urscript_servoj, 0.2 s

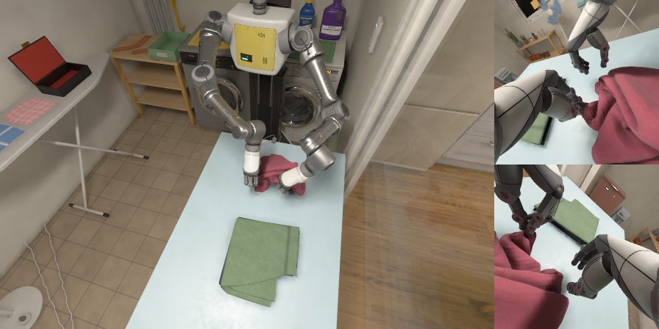R joints 83 1 -74 44 -126 61 -123, 691 214 87, -6 -1 -100, 98 19 -6, 37, tips 14 24 134, 25 77 136, 6 77 135, -11 77 131. L joints 36 44 -13 83 76 -81 -29, 691 354 98, -10 -9 -99, -64 77 0, 0, tips 18 -47 134, 26 -57 137, 7 -51 133, -11 -51 131. Torso joints 723. Base. Camera 1252 439 986, -55 -25 -80, -37 93 -4
servoj([1.4556, 0.0150, -1.2988, 0.7729, -2.2002, 1.0696, -2.1528]) # right
rq_move(163) # right
set_thumb([0.014, 0.024, 0.134]) # right
set_index([0.025, 0.077, 0.136]) # right
set_middle([0.006, 0.077, 0.135]) # right
set_ring([-0.011, 0.077, 0.131]) # right
servoj([0.6345, 0.7664, -0.2313, 1.4434, 1.3254, -1.4207, -0.5065]) # left
rq_move(255) # left
set_thumb([0.018, -0.047, 0.134]) # left
set_index([0.026, -0.057, 0.137]) # left
set_middle([0.007, -0.051, 0.133]) # left
set_ring([-0.011, -0.051, 0.131]) # left
set_torso([0.723])
set_base([0.000, 0.000, 0.0000])

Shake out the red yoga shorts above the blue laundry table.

servoj([1.4563, -0.0084, -1.2983, 0.7507, -2.1920, 1.0851, -2.1511]) # right
set_middle([0.006, 0.077, 0.136]) # right
set_ring([-0.011, 0.078, 0.131]) # right
set_thumb([0.022, -0.081, 0.116]) # left
set_index([0.019, -0.031, 0.125]) # left
set_middle([0.006, -0.046, 0.130]) # left
set_ring([-0.011, -0.052, 0.131]) # left
set_base([0.000, 0.000, 0.0004])
